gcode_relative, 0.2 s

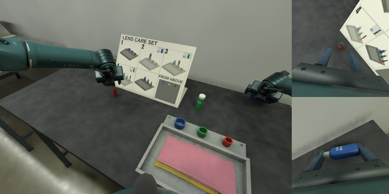R 637 -575 47, 50 -41 -76, -67 -74 -4, 97. L 655 162 121, 56 12 -82, 21 -98 0, 54. Base. Head 0 41. Camera 114 0 498, 75 0 -66, 0 -100 0

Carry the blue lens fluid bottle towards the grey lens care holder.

T1 G91 G1 X-23.5 Y7.8 Z9.2 A3.7 B0.2 C-7.0 S85.7
